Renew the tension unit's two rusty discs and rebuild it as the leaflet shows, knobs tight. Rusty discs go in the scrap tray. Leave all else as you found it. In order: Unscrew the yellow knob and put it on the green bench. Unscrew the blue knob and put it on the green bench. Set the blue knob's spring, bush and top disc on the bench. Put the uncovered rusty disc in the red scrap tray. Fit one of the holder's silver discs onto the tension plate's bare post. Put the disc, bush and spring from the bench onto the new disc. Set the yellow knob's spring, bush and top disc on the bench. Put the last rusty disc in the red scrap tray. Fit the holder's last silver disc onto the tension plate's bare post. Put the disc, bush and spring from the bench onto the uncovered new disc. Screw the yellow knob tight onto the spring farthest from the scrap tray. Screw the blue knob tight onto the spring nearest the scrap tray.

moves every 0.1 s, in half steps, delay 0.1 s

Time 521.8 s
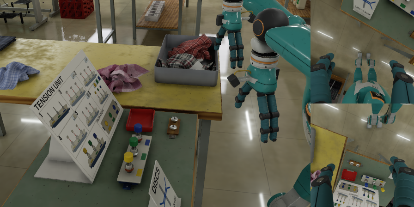C532 R557606498500600500526500403126t500425646i512574647m488574647e578567566 L558615416500600499475501597126t500575645i512426647m488426647e594571352

hold
B500500505
B500500517
B500500532
B500500547
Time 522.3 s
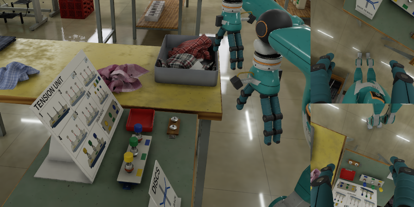C532 R555606493500600500530500405126t500425646i512574647m488574647e573567562 L560615411500600499470501595126t500575645i512426647m488426647e599571349

B500500558
B500500565
B500500569
B500500567
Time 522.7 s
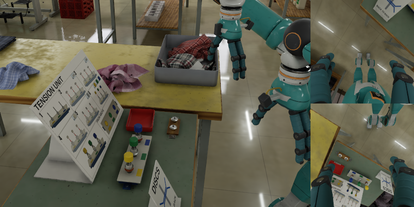C532 R551606472500600500548500412126t500425646i512574647m488574647e554567543 L571615393500600499452501588126t500575645i512426647m488426647e621571339

B500500561
B500500551
B500500538
B500500523
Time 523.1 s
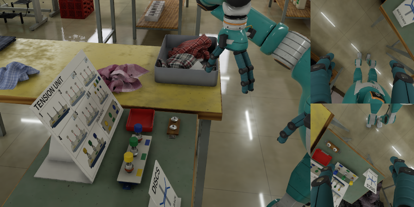C532 R550606454500600501562500421126t500425646i512574647m488574647e542567525 L583615379500600500439500579126t500575645i512426647m488426647e641571335

hold
hold
R493500495498508499500t500501500i500499500m500499500 B500500500
R483500486498520499500t500510500i500490500m500490500
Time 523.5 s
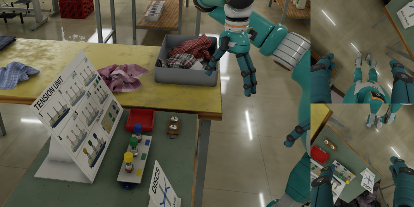C532 R549606453500600500561500421126t500425646i512573647m488573647e541567524 L584615378500600500438501578126t500575645i512426647m488426647e643571334

R468502476498536499500t500512500i500488500m500488500
R453504465497552498500t500511499i500489499m500489499
R441510459495566497500t500508499i500490499m500490499
R433514456495574497500t500506500i500489500m500489500
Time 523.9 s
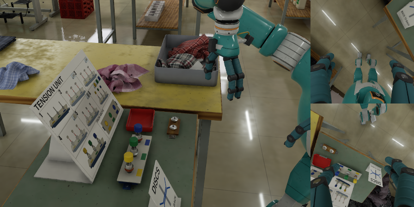C532 R540607445502600497527497404103t500439645i512559647m488559647e539567519 L584615378500600499437501578126t500575645i512426647m488426647e643571334

R429518458495578497500t500506500i500488500m500488500e492496473
R428522460495578497500t500506500i500488500m500488500e492496473
R429526466497576498500t500507500i500488500m500488500e490500472
R428532470498576496500t500508500i500489500m500489500e489504470
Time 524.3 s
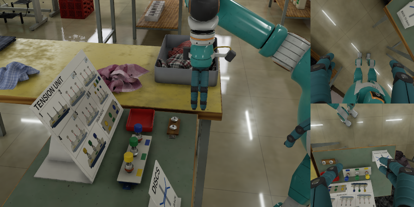C532 R524612437503600494468495405081t500446646i512545646m488545646e536567512 L584615378500600499437501578126t500575645i512426647m488426647e643571334

R429536476498574496500t500509500i500495500m500495500e489506470
R429540480499576497500t500509500i500496500m500496500
R431544484502574497500t500509500
R431548487502572497500t500499500i500496500m500496500
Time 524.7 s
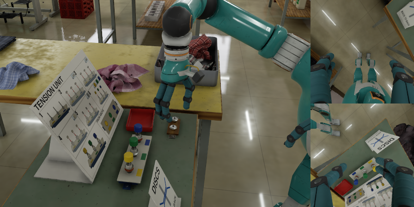C532 R508620432503600493422498438064t500457646i512538647m488538647e534569505 L584615378500600499437501578126t500575645i512426647m488426647e643571334

R434552493501572498500t500509499i500490499m500490499
R435554499501572498500t500503500i500498500m500498500e491512474
R439556504503570499500t500513498i500494499m500494499
R442558506503568499500t500499500i500505500m500505500
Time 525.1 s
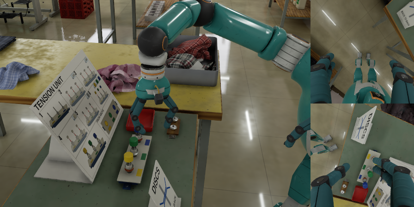C532 R494632431501600494401500488052t500463645i512533646m488533646e531572498 L584615378500600499437501578126t500575645i512426647m488426647e643571334

R444562510504568498500t500498500
R447562514506566499500
R453558519506560502500e493518475
R464548517504548501500
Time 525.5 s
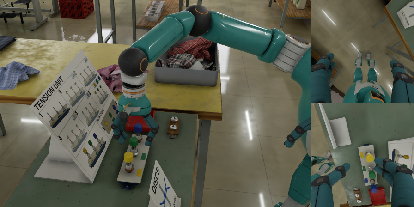C532 R482646434501600498407501537058t500462645i512537646m488537646e529578492 L584615378501600499437501578126t500575645i512426647m488426647e643571334

R476532513503534502500
R486522510502520501500
R492508504500510500500
hold
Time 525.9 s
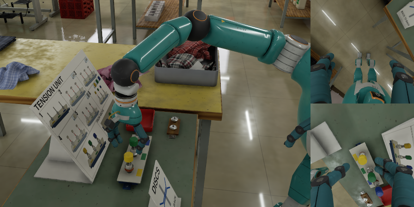C532 R478651437500600500416500554058t500462645i512537646m488537646e528580490 L584615378500600499437501578126t500575645i512426647m488426647e643571334

R501500498
hold
hold
R493504500t500504500i500496500m500496500
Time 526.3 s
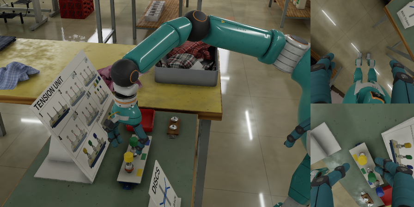C532 R479651436500600500416500554058t500462645i512537646m488537646e528580490 L584615378500600500437501578126t500575645i512426647m488426647e643571334

R485508497t500512500i500488500m500488500
R479510495
R476510493t500507500i500493500m500493500
R475512495t500506498i500495499m500495499
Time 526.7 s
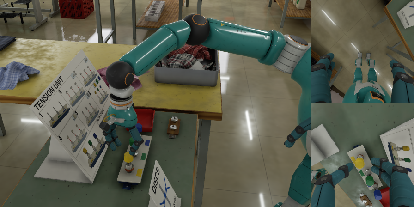C532 R474653435500600500416501554037t500472645i512527646m488527646e527583486 L584615378500600499437501578126t500575645i512426647m488426647e643571334

R477514494t500502500i500498500m500498500
R483520496502500501500t500506499i500496499m500496499
R489524498t500515496i500489497m500489497
R496524499t500502500i500498500m500498500
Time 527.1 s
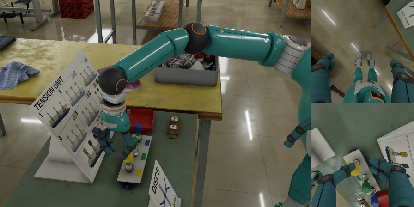C532 R470657435500600500416500554025t500480644i512522645m488522645e527588481 L584615378500600499437501578126t500575645i512426647m488426647e643571334

R498520499t500509498i500492499m500492499
Rt500492503i500504502m500504502
R500504500
hold
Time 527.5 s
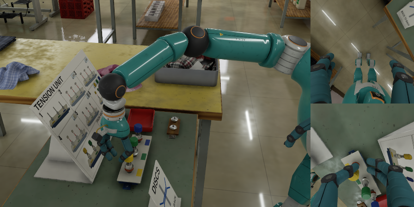C532 R470660434500600500416500554024t500479645i512520646m488520646e526589481 L584615378500600500437501578126t500575645i512426647m488426647e643571334

hold
R517500504
R532498510
R533498516
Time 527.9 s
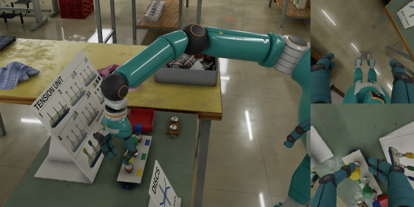C532 R474660435500600500416500554030t500475646i512522646m488522646e526587485 L584615378501600500437501578126t500575645i512426647m488426647e643571334

R527500521e503480534
R515500527e504484532
R504500532t500503499e504488529
R494500533t500504499
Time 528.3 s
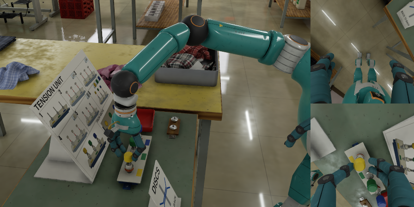C532 R478660440500600500416500554033t500472646i512522646m488522646e527583492 L584615378500600500437501578126t500575645i512426647m488426647e643571334

R482500529t500506499
R472500520
R465498512t500508498
R463500494t500508498
